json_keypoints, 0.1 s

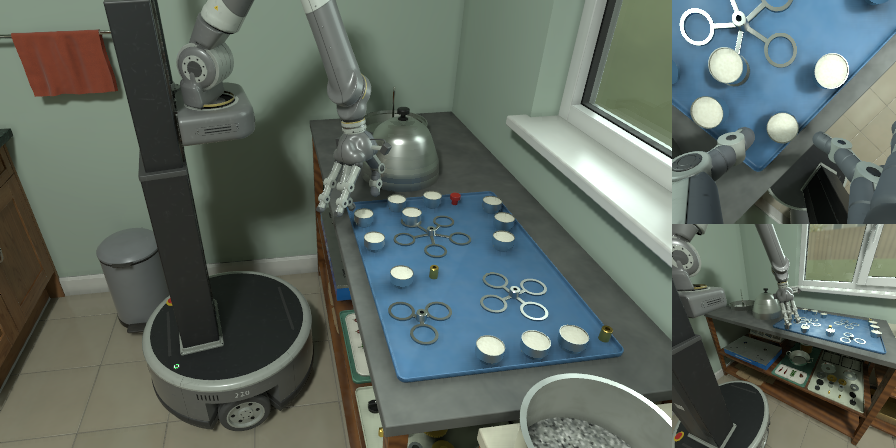R 391 -319 872, 9 -15 -98, -87 -50 0, 73, tips 0 -49 176, 30 125 157, 0 47 178, -30 125 157. Base. Camera -8 -1380 1508, 25 81 -54, 95 -30 -2
{"arm": {"points": [380.4, -301.1, 989.9, 431.2, -295.8, 871.7, 350.3, -342.1, 871.6], "thumb": [0.0, -49.3, 175.9], "index": [30.3, 124.5, 156.8], "middle": [0.0, 47.2, 178.4], "ring": [-30.3, 124.5, 156.8]}, "base": [0.0, 0.0, 0.000]}

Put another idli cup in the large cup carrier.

{"arm": {"points": [380.5, -301.1, 978.8, 429.1, -297.1, 860.6, 352.5, -340.9, 860.6], "thumb": [0.0, -45.3, 175.9], "index": [30.3, 124.7, 156.7], "middle": [0.0, 43.2, 178.4], "ring": [-30.3, 124.7, 156.7]}}
